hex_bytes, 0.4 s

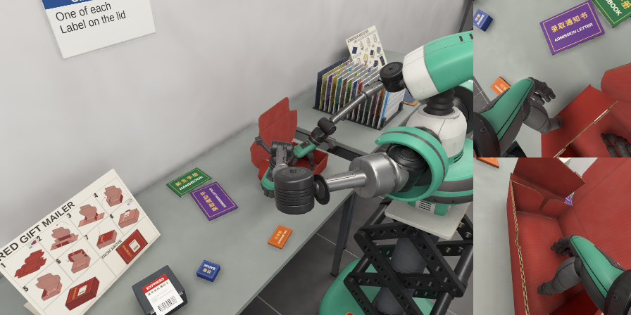R 235 913 1148, -2 100 0, -98 -2 -21, 84, tips 15 -3 125, 21 95 126, 4 96 125, -13 96 121, -27 96 107. L 102 836 968, 34 76 55, 64 -61 46, 43, tips 15 -18 124, 21 -76 125, 4 -76 125, -13 -76 121, -27 -79 109. Base. Camera 930, -3 59 81, 100 6 0

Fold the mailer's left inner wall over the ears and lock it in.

8008008008008008004988008008008008008008008008008008008008008008008379DC9695EA8978658707FC81B7FF8007ED8008007ED8007FF7E37FF8007E3800800800800
